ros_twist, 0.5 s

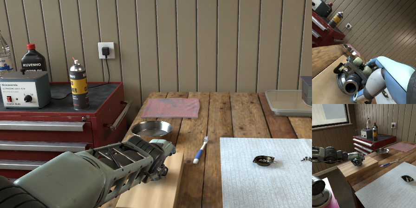R 616 -267 78, 49 -6 -87, 87 -8 49, 68, tips 13 -1 104, 17 83 104, 5 78 105, -11 74 102, -23 74 92. Camera -267 -422 561, 93 16 -33, 16 -99 -5

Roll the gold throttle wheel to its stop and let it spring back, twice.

twist: {linear: {x: 0.001, y: -0.001, z: 0.005}, angular: {x: 0.00, y: 0.00, z: 0.00}}
gripper: {position: 0.081}
thumb: {thumb_x: 0.000, thumb_y: -0.029, thumb_z: -0.002}
index: {index_x: 0.000, index_y: 0.022, index_z: -0.002}
middle: {middle_x: 0.000, middle_y: 0.020, middle_z: 0.000}
ring: {ring_x: 0.000, ring_y: 0.021, ring_z: -0.002}
little: {little_x: 0.000, little_y: 0.021, little_z: -0.008}
